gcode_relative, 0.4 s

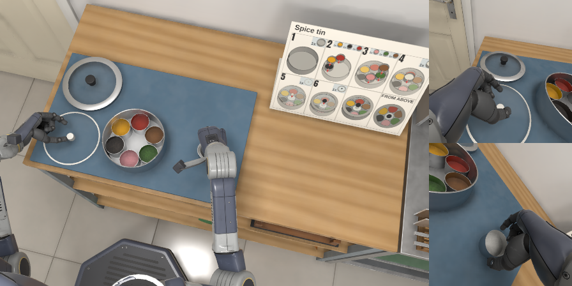R 522 -223 61, 0 0 -100, 91 42 0, 44, tips 15 6 125, 15 87 125, 6 43 74, -10 40 66, -21 39 59. L 474 206 83, 23 -65 -72, -94 -34 0, 22, tips 15 -21 125, 15 -73 126, 6 -43 75, -9 -40 66, -22 -39 60. Base. Camera 164 -326 1212, 31 7 -95, 23 -97 0

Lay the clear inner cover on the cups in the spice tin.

T1 G91 G1 X0.1 Y-0.2 Z-6.6 A0.0 B0.0 C0.0 S20.5
T1 M100 (thumb) 0.0 3.9 -0.9
T1 M100 (index) 0.0 -7.6 0.1
T2 G91 G1 X0.0 Y0.3 Z-0.1 A0.0 B0.0 C0.0 S21.1
